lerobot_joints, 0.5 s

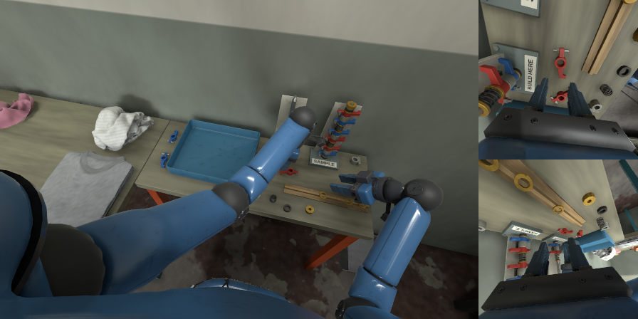R joints 20 6 114 44 -101 -59, 519 -213 118, 40 59 -70, -82 57 0, 39. L joints -27 40 63 -4 -105 117, 595 -34 66, 0 9 -100, -100 -2 0, 39. Torso joints 601. Base. Camera 101 16 756, 56 13 -82, 23 -97 0
{"right_j1.pos": 20.0, "right_j2.pos": 6.4, "right_j3.pos": 113.5, "right_j4.pos": 44.5, "right_j5.pos": -101.4, "right_j6.pos": -59.0, "right_grip.pos": 42, "left_j1.pos": -27.5, "left_j2.pos": 40.4, "left_j3.pos": 62.7, "left_j4.pos": -4.4, "left_j5.pos": -105.5, "left_j6.pos": 117.4, "left_grip.pos": 42, "t1.pos": 601.5, "forward.pos": 0.0, "left.pos": 0.0, "turn_left.pos": 0.0}

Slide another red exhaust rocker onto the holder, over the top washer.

{"right_j1.pos": 21.1, "right_j2.pos": 6.9, "right_j3.pos": 113.0, "right_j4.pos": 45.2, "right_j5.pos": -102.7, "right_j6.pos": -60.4, "right_grip.pos": 42, "left_j1.pos": -28.7, "left_j2.pos": 41.7, "left_j3.pos": 59.3, "left_j4.pos": 0.0, "left_j5.pos": -100.8, "left_j6.pos": 127.2, "left_grip.pos": 42, "t1.pos": 601.5, "forward.pos": 0.0, "left.pos": -0.1, "turn_left.pos": 0.0}
